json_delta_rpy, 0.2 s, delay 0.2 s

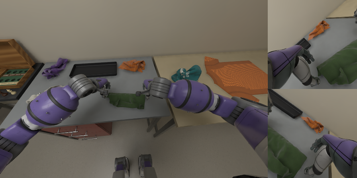R 432 -108 875, -1 0 -100, 100 -3 -1, 60, tips 15 9 124, 24 84 125, 6 84 125, -10 40 66. L 462 139 876, 0 0 -100, -99 17 0, 55, tips 15 -12 124, 24 -82 125, 7 -82 125, -10 -40 66. Base. Head -5 55. Camera 143 -6 1342, 57 -5 -82, -9 -100 0

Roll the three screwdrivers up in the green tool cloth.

{"right": {"position": {"x": 2.7, "y": 4.2, "z": -10.2}, "rotation": {"roll": 0.0, "pitch": 0.2, "yaw": -0.9}}, "left": {"position": {"x": 2.2, "y": -3.9, "z": -10.1}, "rotation": {"roll": 0.0, "pitch": -0.2, "yaw": 0.5}}}
